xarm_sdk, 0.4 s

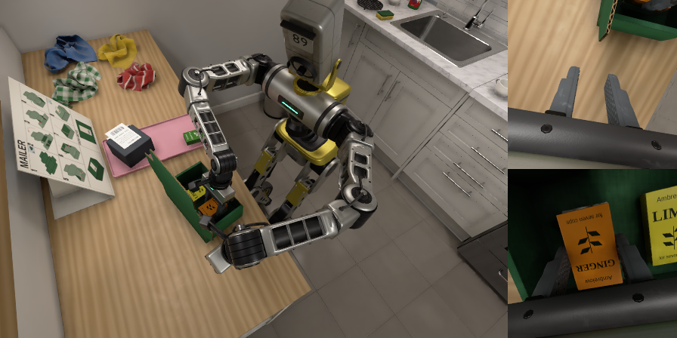R 480 45 49, 24 0 -97, 1 -100 0, 51. L 572 221 179, 0 -37 -93, -100 1 0, 30. Base. Camera 700 410 864, -43 -39 -81, -75 66 7
right.set_servo_cartesian([480.1, 44.8, 48.8, -179.9, -13.8, 0.5])
right.set_gripper_position(394)
left.set_servo_cartesian([571.8, 220.8, 179.1, 180.0, -21.8, -90.4])
left.set_gripper_position(234)
base.move(0.0, 0.0, 0.0)

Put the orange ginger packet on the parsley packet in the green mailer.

right.set_servo_cartesian([480.6, 44.1, 48.6, -179.9, -13.9, 1.0])
right.set_gripper_position(526)
left.set_servo_cartesian([571.5, 220.8, 178.7, 180.0, -21.8, -90.4])
